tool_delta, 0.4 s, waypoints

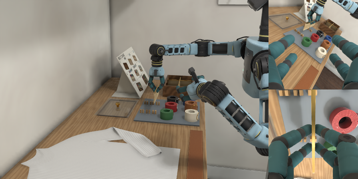R 124 501 1580, 1 100 0, 98 -1 -21, 0, tips 19 -7 130, 19 8 131, -19 7 131, -19 -7 130. L 215 350 1128, -22 20 95, 87 -41 29, 59, tips 19 38 131, 19 -38 131, -19 -38 131, -19 38 131. Base. Camera 629, 0 30 95, 100 0 0

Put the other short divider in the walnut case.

R499499500500500500500t500520488i500468478m500470480r500529481 L500499500500500500501t500500500i500500500r500501500 B498499497
